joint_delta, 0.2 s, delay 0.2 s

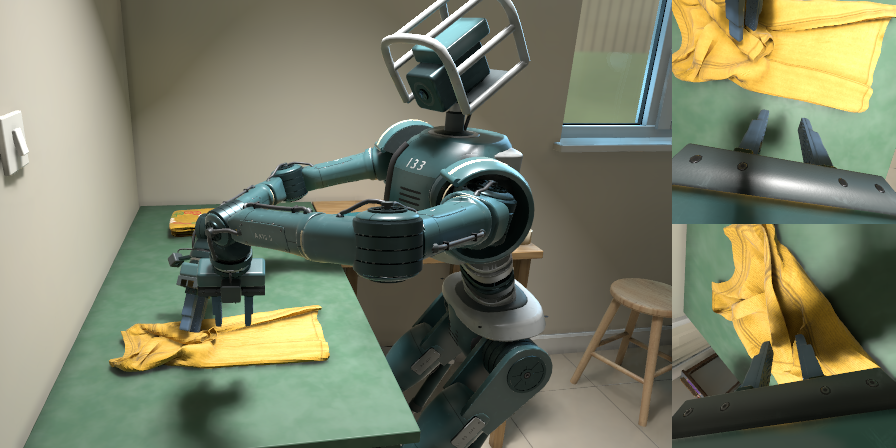R joints 73 19 -86 76 81 -52 80, 563 32 36, 23 50 -84, -36 -76 -55, 31. L joints 101 48 -106 101 106 -68 -43, 471 168 124, 1 -28 -96, -100 2 -2, 40. Torso joints 315. Base. Camera 436 1079 616, -15 -93 -33, -99 15 3

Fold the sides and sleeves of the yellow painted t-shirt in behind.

R493497502482505504481500 B500500500
